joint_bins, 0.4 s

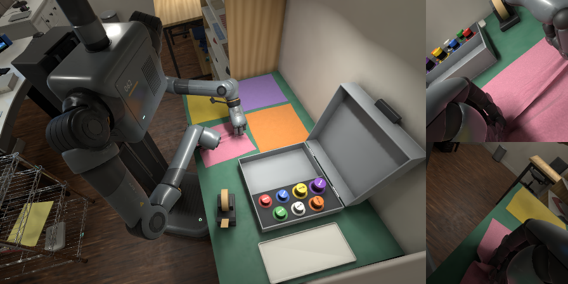R joints 21 29 -77 115 49 -60 -41, 225 85 775, -1 1 -100, -48 88 1, 0, tips 18 46 119, 25 60 123, 6 57 122, -13 41 60. L joints -24 14 -10 121 41 -73 -55, 356 190 776, 0 -1 -100, -49 87 -1, 0, tips 19 -53 116, 25 -60 124, 6 -52 119, -13 -40 60. Torso joints 722. Base. Camera 477 -449 1599, -22 55 -80, 97 19 -13

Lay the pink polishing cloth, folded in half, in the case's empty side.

128 129 128 129 129 128 127 0 128 130 128 128 126 128 128 126 128 128 129 125 128 128 129 128 129 128 128 0 128 125 127 128 131 127 128 131 128 128 127 126 128 128 128 128
